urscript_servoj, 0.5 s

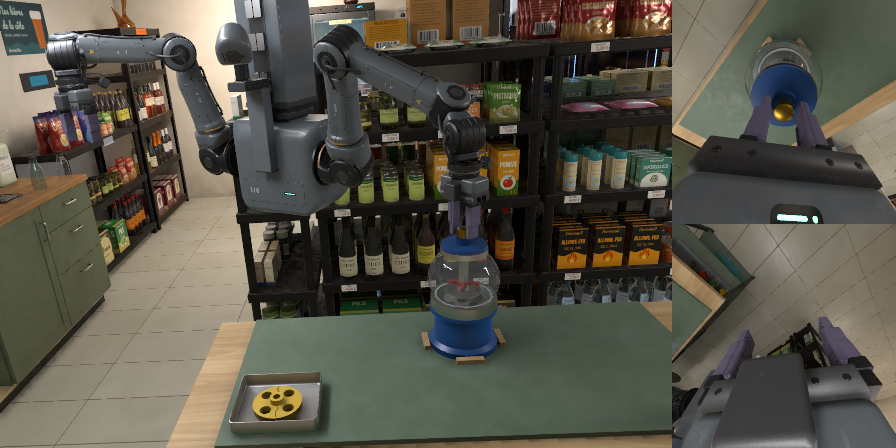R joints 167 -2 145 81 85 81 -129, 429 -345 509, 0 0 -100, 0 -100 0, 94. L joints 155 7 99 113 37 49 105, 211 621 295, 0 0 -100, 41 91 0, 37. Torso joints 756. Base. Camera 1256 967 716, -79 -51 -34, -52 85 -7
servoj([2.9136, -0.0380, 2.5337, 1.4171, 1.4799, 1.4093, -2.2532]) # right
rq_move(0) # right
servoj([2.7095, 0.1230, 1.7281, 1.9789, 0.6481, 0.8571, 1.8405]) # left
rq_move(155) # left
set_torso([0.756])
set_base([0.000, 0.000, 0.0000])

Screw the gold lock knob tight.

servoj([2.9155, -0.0333, 2.5399, 1.4147, 1.4787, 1.4154, -2.2490]) # right
servoj([2.7650, 0.1290, 1.7744, 1.9827, 0.5469, 0.8772, 2.6850]) # left
rq_move(210) # left
set_base([0.000, 0.000, -0.0001])
